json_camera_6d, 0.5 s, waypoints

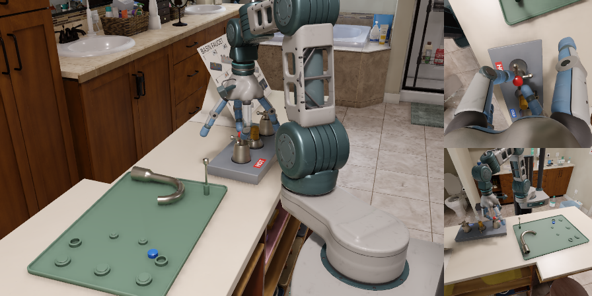R 54 -49 1190, 0 91 42, -19 -42 89, 25, tips 0 -22 157, 104 0 153, 0 22 157, -99 0 155. Base. Camera 589, -1 -90 -43
{"arm": {"position": [0.054, -0.049, 1.190], "rotation": [-0.982, 0.080, -0.168, -0.186, -0.416, 0.890], "gripper": 0.025, "thumb": [0.000, -0.022, 0.157], "index": [0.104, 0.000, 0.153], "middle": [0.000, 0.022, 0.157], "ring": [-0.099, 0.000, 0.155]}, "base": [0.000, 0.000, 0.000]}

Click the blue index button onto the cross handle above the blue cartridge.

{"arm": {"position": [0.049, -0.083, 1.162], "rotation": [-0.987, 0.069, -0.145, -0.161, -0.418, 0.894], "gripper": 0.029, "thumb": [0.000, -0.024, 0.157], "index": [0.122, 0.000, 0.140], "middle": [0.000, 0.024, 0.157], "ring": [-0.123, 0.000, 0.139]}, "base": [0.000, 0.000, 0.000]}
